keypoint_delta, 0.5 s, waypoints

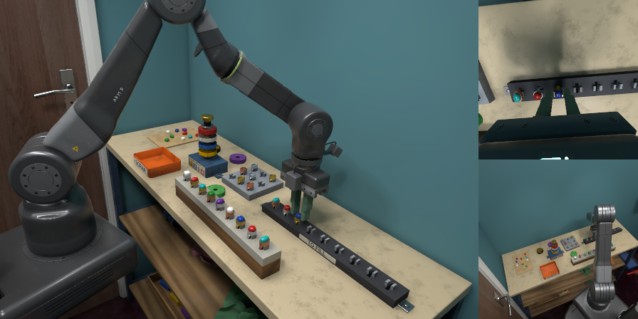R 159 492 739, 0 100 -1, 59 0 -81, 23. Base. Camera 541, 1 43 90, 100 -3 0

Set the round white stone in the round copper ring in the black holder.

R455461533502501499503501499 B500500500
